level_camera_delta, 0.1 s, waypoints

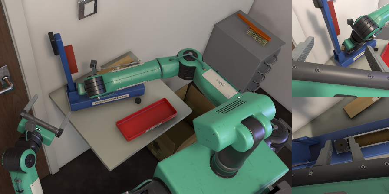R -103 1121 850, -17 81 57, 96 0 28, 36. L -201 923 607, 28 7 96, 91 31 -28, 110. Base. Camera 1216, 10 80 59, 99 -12 0

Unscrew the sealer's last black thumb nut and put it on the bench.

R500500500500498499500 L500500500500500500500 B500500500
